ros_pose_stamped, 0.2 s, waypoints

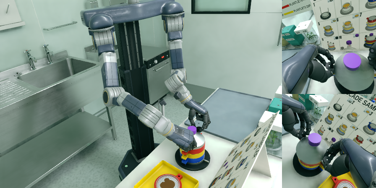R 582 -89 909, -23 20 -95, 65 76 0, 15, tips 14 32 124, 25 62 126, 5 61 124, -10 40 62, -21 39 56. L 525 31 908, 24 -20 -95, -65 -76 0, 12, tips 14 -34 123, 28 -57 123, -1 -64 124, -10 -40 63, -21 -39 56. Base. Camera 1157 -498 1536, -82 34 -46, 44 89 -11
right_pose: {position: {x: 0.5821, y: -0.0889, z: 0.9087}, orientation: {x: -0.345, y: -0.926, z: -0.053, w: 0.145}}
right_gripper: {position: 0.0153}
right_thumb: {thumb_x: 0.0141, thumb_y: 0.0315, thumb_z: 0.1237}
right_index: {index_x: 0.0245, index_y: 0.0622, index_z: 0.1255}
right_middle: {middle_x: 0.0053, middle_y: 0.0614, middle_z: 0.1240}
right_ring: {ring_x: -0.0099, ring_y: 0.0403, ring_z: 0.0625}
right_little: {little_x: -0.0208, little_y: 0.0393, little_z: 0.0564}
left_pose: {position: {x: 0.5248, y: 0.0315, z: 0.9085}, orientation: {x: 0.926, y: -0.345, z: 0.147, w: 0.052}}
left_gripper: {position: 0.0120}
left_thumb: {thumb_x: 0.0137, thumb_y: -0.0335, thumb_z: 0.1230}
left_index: {index_x: 0.0285, index_y: -0.0569, index_z: 0.1229}
left_middle: {middle_x: -0.0011, middle_y: -0.0641, middle_z: 0.1244}
left_ring: {ring_x: -0.0100, ring_y: -0.0400, ring_z: 0.0626}
left_little: {little_x: -0.0208, little_y: -0.0391, little_z: 0.0563}
base: {forward: 0.0000, left: 0.0000, turn_left: 0.000}

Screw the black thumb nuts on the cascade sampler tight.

right_pose: {position: {x: 0.5811, y: -0.0884, z: 0.9072}, orientation: {x: -0.416, y: -0.896, z: -0.064, w: 0.141}}
right_gripper: {position: 0.0007}
right_thumb: {thumb_x: 0.0181, thumb_y: 0.0565, thumb_z: 0.1137}
right_index: {index_x: 0.0215, index_y: 0.0482, index_z: 0.1205}
right_middle: {middle_x: 0.0053, middle_y: 0.0524, middle_z: 0.1200}
right_ring: {ring_x: -0.0099, ring_y: 0.0403, ring_z: 0.0603}
right_little: {little_x: -0.0208, little_y: 0.0393, little_z: 0.0544}
left_pose: {position: {x: 0.5240, y: 0.0340, z: 0.9092}, orientation: {x: 0.895, y: -0.416, z: 0.144, w: 0.067}}
left_gripper: {position: 0.0000}
left_thumb: {thumb_x: 0.0217, thumb_y: -0.0745, thumb_z: 0.1000}
left_index: {index_x: 0.0205, index_y: -0.0429, index_z: 0.1169}
left_middle: {middle_x: 0.0049, middle_y: -0.0401, middle_z: 0.1124}
left_ring: {ring_x: -0.0100, ring_y: -0.0399, ring_z: 0.0605}
left_little: {little_x: -0.0208, little_y: -0.0391, little_z: 0.0543}
base: {forward: 0.0000, left: 0.0000, turn_left: 0.001}
